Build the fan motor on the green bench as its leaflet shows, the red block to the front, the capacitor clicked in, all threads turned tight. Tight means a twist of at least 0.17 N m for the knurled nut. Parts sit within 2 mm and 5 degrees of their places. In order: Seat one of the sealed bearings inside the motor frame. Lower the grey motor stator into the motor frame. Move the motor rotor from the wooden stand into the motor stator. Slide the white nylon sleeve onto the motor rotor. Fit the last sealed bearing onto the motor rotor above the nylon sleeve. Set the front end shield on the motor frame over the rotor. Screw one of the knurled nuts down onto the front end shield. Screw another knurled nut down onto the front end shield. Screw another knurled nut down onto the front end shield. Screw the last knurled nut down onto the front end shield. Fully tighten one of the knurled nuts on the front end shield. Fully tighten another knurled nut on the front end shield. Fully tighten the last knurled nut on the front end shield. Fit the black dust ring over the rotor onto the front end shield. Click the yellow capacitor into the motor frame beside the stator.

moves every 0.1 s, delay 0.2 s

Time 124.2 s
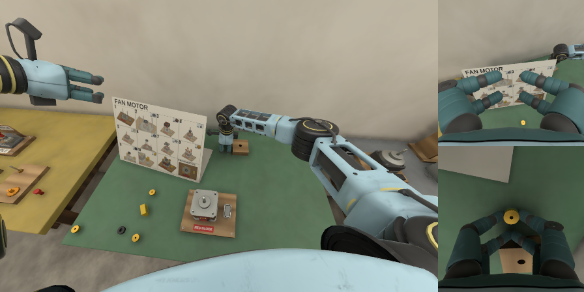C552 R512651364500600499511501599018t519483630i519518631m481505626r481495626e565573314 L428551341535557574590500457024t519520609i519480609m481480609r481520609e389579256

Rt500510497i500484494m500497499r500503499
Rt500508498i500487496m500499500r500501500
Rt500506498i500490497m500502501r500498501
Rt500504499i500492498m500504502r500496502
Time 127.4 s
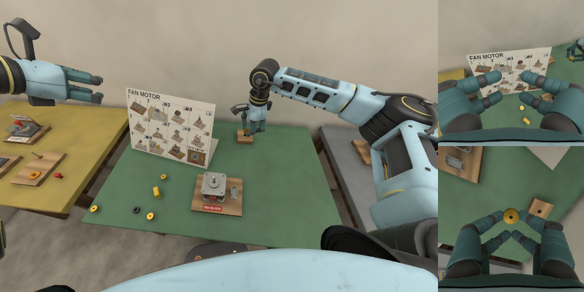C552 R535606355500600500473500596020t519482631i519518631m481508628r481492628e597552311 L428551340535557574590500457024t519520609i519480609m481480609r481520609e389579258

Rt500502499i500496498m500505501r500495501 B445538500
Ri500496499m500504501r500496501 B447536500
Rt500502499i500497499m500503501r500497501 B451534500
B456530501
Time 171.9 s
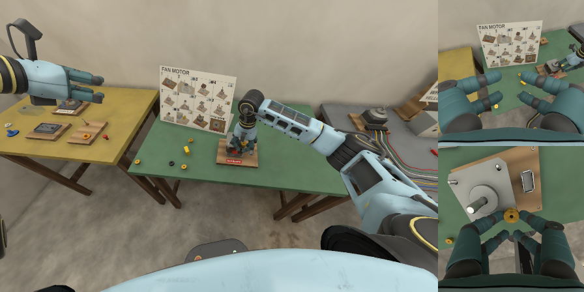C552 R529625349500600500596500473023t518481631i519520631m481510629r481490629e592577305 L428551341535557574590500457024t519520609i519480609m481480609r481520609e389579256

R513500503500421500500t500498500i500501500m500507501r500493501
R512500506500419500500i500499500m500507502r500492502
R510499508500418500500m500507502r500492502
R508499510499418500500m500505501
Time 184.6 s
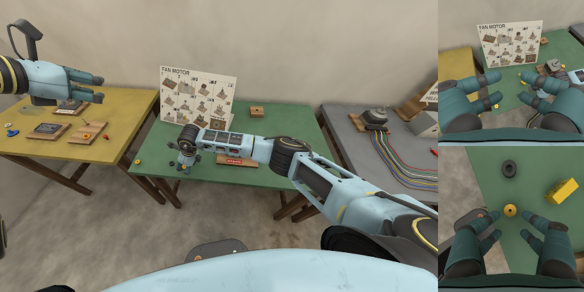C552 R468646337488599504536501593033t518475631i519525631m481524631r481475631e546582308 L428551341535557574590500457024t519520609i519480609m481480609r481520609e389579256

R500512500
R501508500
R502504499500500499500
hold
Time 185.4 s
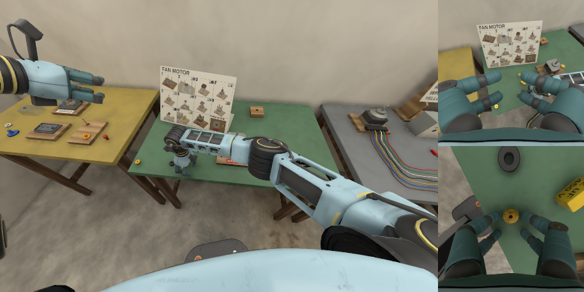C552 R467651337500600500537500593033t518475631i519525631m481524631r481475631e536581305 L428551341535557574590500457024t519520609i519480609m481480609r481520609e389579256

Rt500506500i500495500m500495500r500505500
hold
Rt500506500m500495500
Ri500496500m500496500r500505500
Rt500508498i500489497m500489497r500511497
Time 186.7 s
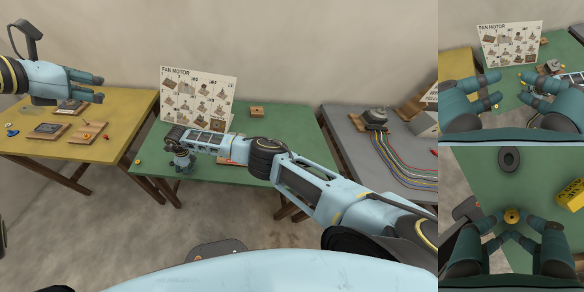C552 R467651337500600500537500593019t518483631i519519631m481507627r481493627e535581305 L428551341535557574590500457024t519520609i519480609m481480609r481520609e389579256

Rt500503499i500495499m500506502r500494502
R501496499m500506502r500494502
R502493499500501500500t500502499i500496499
R503485500500506500500m500503501r500497501
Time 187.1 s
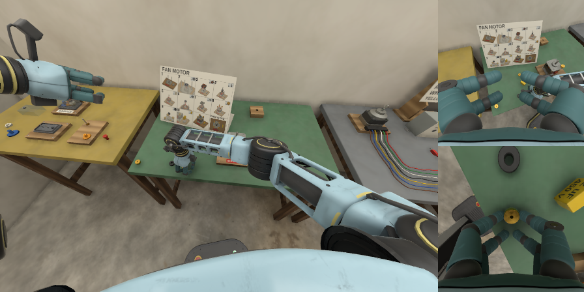C552 R467651337500600500537500593021t518483631i519519631m481511629r481488629e535581305 L428551341535557574590500457024t519520609i519480609m481480609r481520609e389579256

R505478502500512500500i500496499r500498501
R508470504500521500500t500502500m500502501r500498501
R511466506500530500500i500497499m500502500
R514463509500536500500
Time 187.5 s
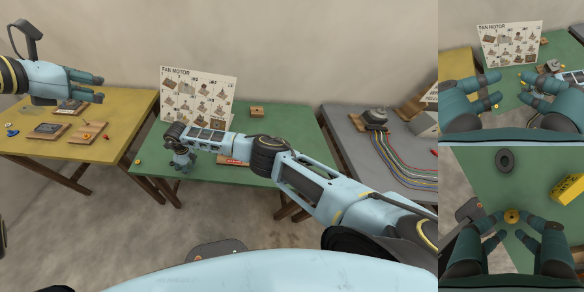C552 R468645337500600500546500589021t518482631i519520632m481515631r481484631e538579307 L428551341535557574590500457024t519520609i519480609m481480609r481520609e389579256

R518464511500540500500r500499500e515495508
R520465513500542500500
R522466514500543500500
R524468516500544500500
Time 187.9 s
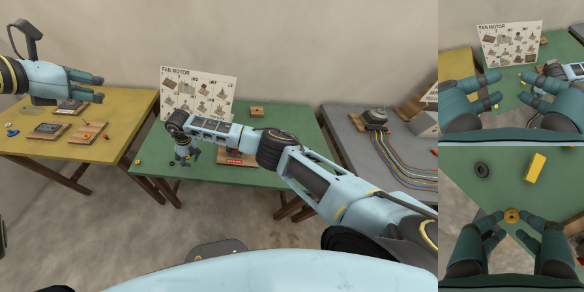C552 R472635340500600500574500568022t518482632i519520631m481516630r481484631e542577309 L428551341535557574590500457024t519520609i519480609m481480609r481520609e389579256

R526470517500544500500
R528473519500544500500
R529476520500543500500
R530478521500543500500
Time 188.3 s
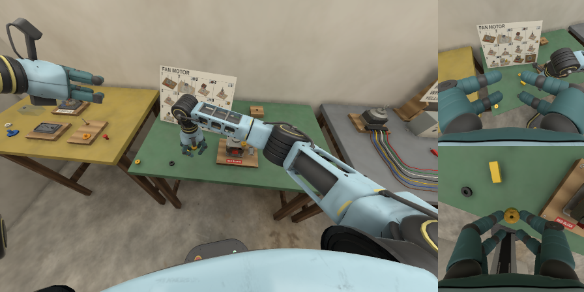C552 R479626345500600500596500527022t518482632i519520631m481516630r481483631e547575312 L428551341535557574590500457024t519520609i519480609m481480609r481520609e389579256

R531480521500543500500
R533482522500543500500
R533485522500543500500e513498502
R534487523500543500500e512500501
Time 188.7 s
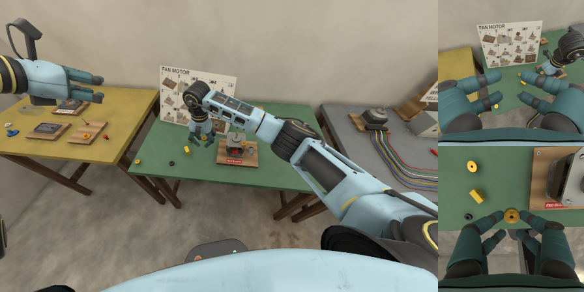C552 R489618353499600500597501474022t518482632i519520631m481516630r481483631e555573313 L428551341535557574590500457024t519520609i519480609m481480609r481520609e389579256

R534491523500544499500
R534494524500544499500
R535497524500543499500
R533502523500541500500
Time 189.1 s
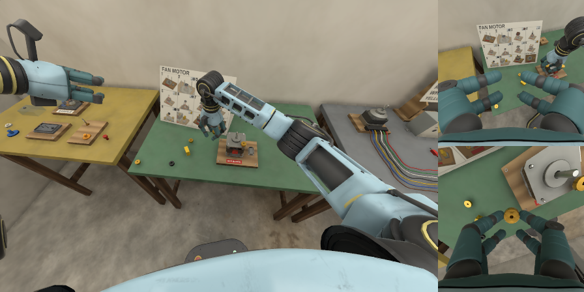C552 R498615360499600500578500438022t518482632i519520631m481516630r481483631e558574314 L428551341535557574590500457024t519520609i519480609m481480609r481520609e389579256

R531506521500539500500
R526511517501533500500
R520514512501525500500
R513513507501515500500
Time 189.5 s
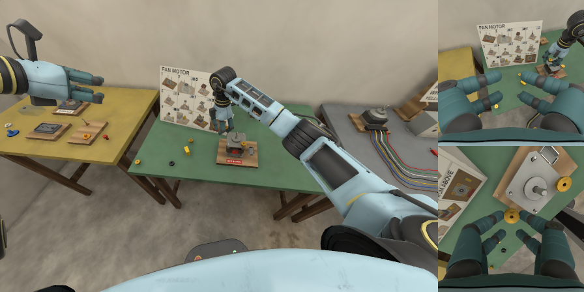C552 R507616367499600500544500410022t518482632i519520631m481516630r481483631e561573314 L428551341535557574590500457024t519520609i519480609m481480609r481520609e389579256

R507511503500508500500
hold
hold
hold
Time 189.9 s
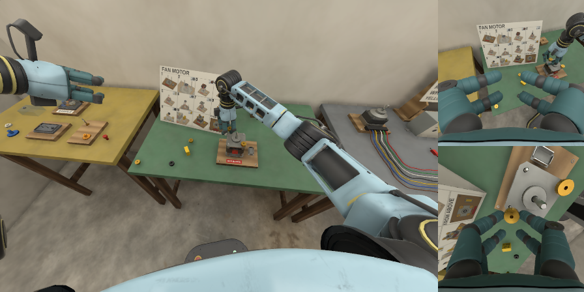C552 R511620370499600500527500404022t518482632i519520631m481516630r481483631e563575313 L428551341535557574590500457024t519520609i519480609m481480609r481520609e389579256

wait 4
R501500500
R502501501
R502503501
R502504501
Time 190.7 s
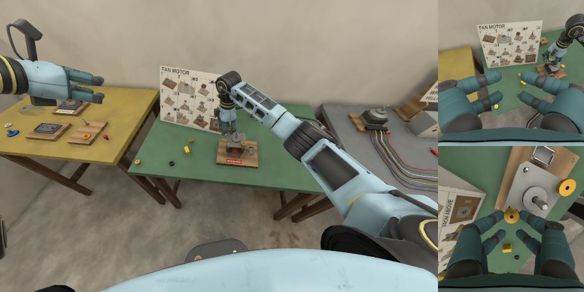C552 R511621370499600500527500404022t518482632i519520631m481516630r481483631e563575313 L428551341535557574590500457024t519520609i519480609m481480609r481520609e389579256

R501505500
R501506500
R501506499
R501506499
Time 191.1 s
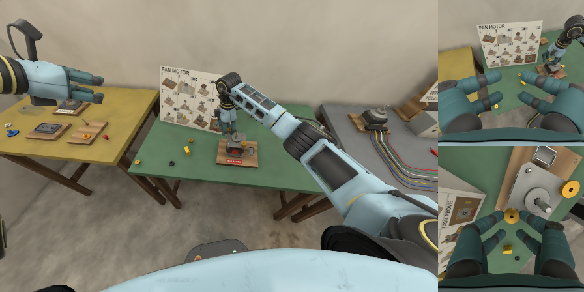C552 R512622371500600500527500404022t518482632i519520631m481516630r481483631e562575313 L428551341535557574590500457024t519520609i519480609m481480609r481520609e389579256

R501506499
R501507499
R501506499
R501505499
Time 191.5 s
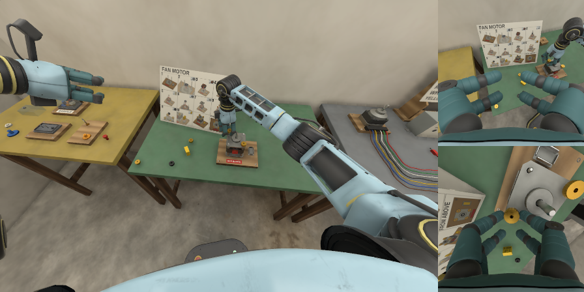C552 R512624371500600500527500404022t518482632i519520631m481516630r481483631e562576313 L428551341535557574590500457024t519520609i519480609m481480609r481520609e389579256

R501505499
hold
hold
R501499499
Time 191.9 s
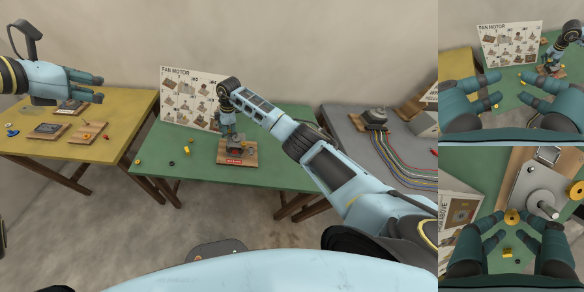C552 R512626371500600500527500404021t518483632i519520631m481516630r481483631e562576313 L428551341535557574590500457024t519520609i519480609m481480609r481520609e389579256

hold
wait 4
R501500501500515500500
R500500503500532500500
R501500506500552500500
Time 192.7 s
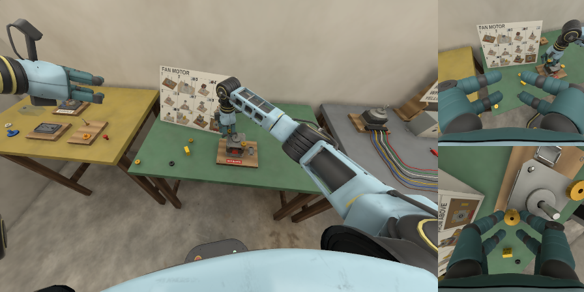C552 R512626371500600500527500404021t518483632i519520631m481516630r481483631e562576313 L428551341535557574590500457024t519520609i519480609m481480609r481520609e389579256

R502500509500566500500
R504500510501575500500
R506500509501579500500
R509500508500581500500
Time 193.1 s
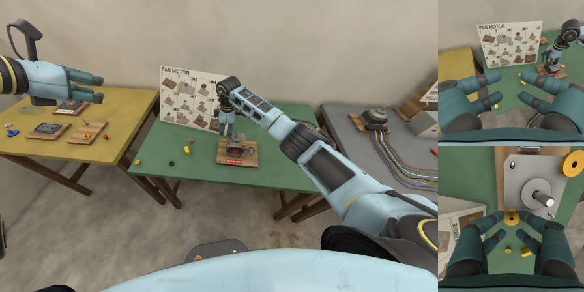C552 R512626373500600500483500401020t518483632i519519631m481516630r481483631e560576313 L428551341535557574590500457024t519520609i519480609m481480609r481520609e389579256

R511500506500582500500
R513500504500582500500e496506497
R514500500500581500500
R514500495500573500500t501502499i500498500m500501501
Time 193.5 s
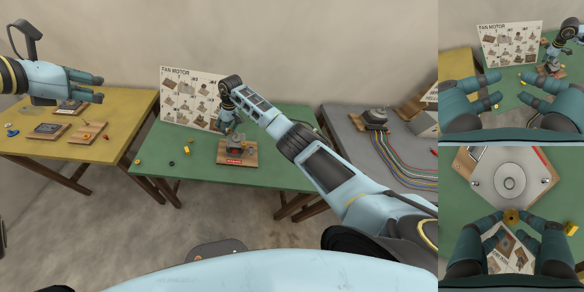C552 R514626376500600500409500458021t517481632i519519631m481516630r481483631e557577312 L428551341535557574590500457024t519520609i519480609m481480609r481520609e389579256

R499498494500483500500t503501499i500499500
hold
Rt505499500
Rt505499500
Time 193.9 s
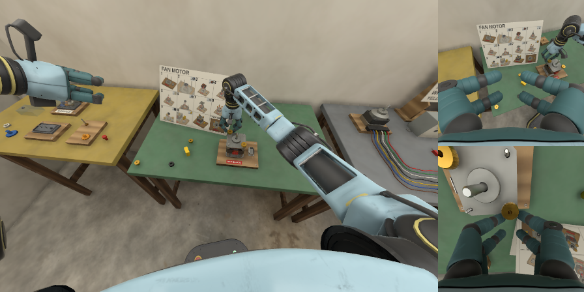C552 R517626377500600501401499512017t514484631i519517631m481517631r481483631e558578310 L428551340535557574590500457024t519520609i519480609m481480609r481520609e388579254

Ri500499500
Rt504493499i500508500m500508500r500491500
Rt504492499i500510500
Rt503492499i500509500
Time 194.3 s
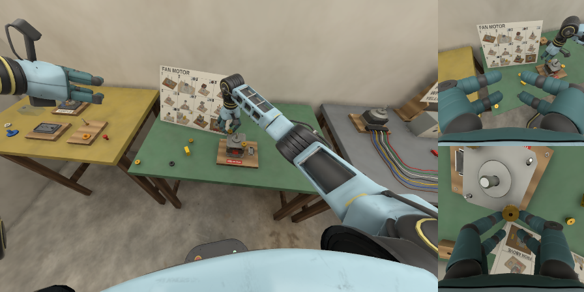C552 R515626377499600502403500475021t517481631i519518631m481518631r481483631e558577311 L428551340535557574590500457024t519520609i519480609m481480609r481520609e389579255

Rt499497500i500503500
hold
Rt498501501
hold
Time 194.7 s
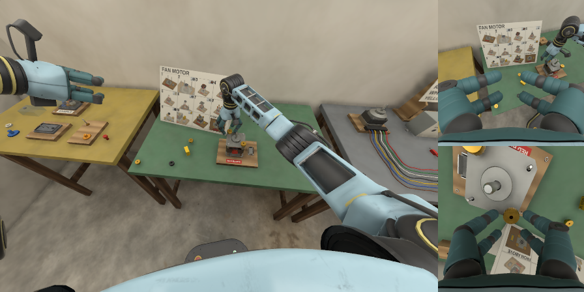C552 R515626377499600501403500475037t520473631i519527631m481525631r481475631e557577313 L428551341535557574590500457024t519520609i519480609m481480609r481520609e389579256

hold
hold
hold
hold
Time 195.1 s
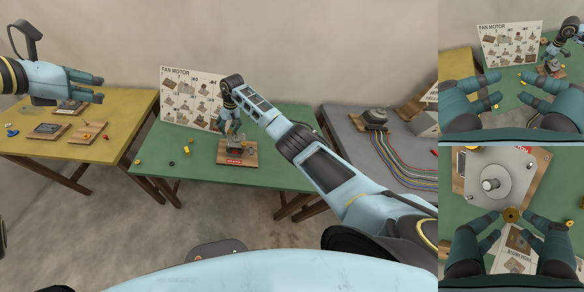C552 R515626377500600501403500475036t519474631i519526631m481525631r481474631e557577312 L428551340535557574590500457024t519520609i519480609m481480609r481520609e389579256

R501501498500499500500
hold
R501501497
hold
R501500498500501500500
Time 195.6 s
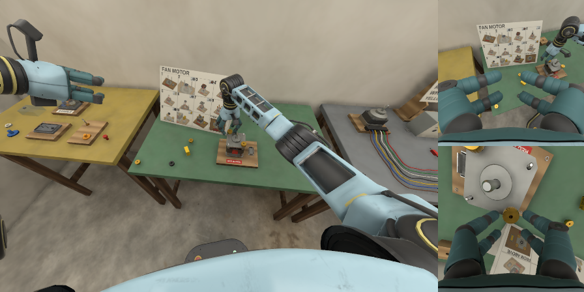C552 R515626377500600501403500474036t519474631i519526631m481525631r481474631e557577312 L428551341535557574590500457024t519520609i519480609m481480609r481520609e389579256

hold
Rt500501499
hold
hold
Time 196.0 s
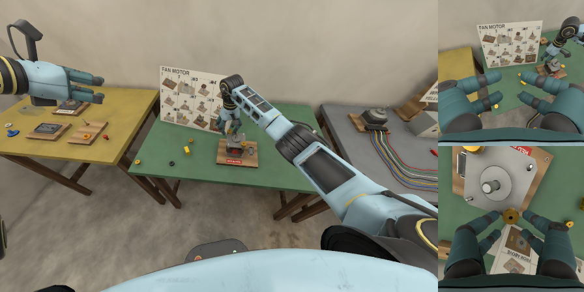C552 R515626377500600501403500474036t519474631i519526631m481525631r481474631e557577312 L428551341535557574590500457024t519520609i519480609m481480609r481520609e389579256

R501500498t500503500i500495499m500494499r500505499
R501500498500498501500t500511497i500481494m500481494r500518495
R499500497500483500500t500521493i500468486m500468486r500531487
R496500496501464500500t500524490i500465482m500465482r500534483
R494499494501444500500t500495502i500507502m500512504r500489504
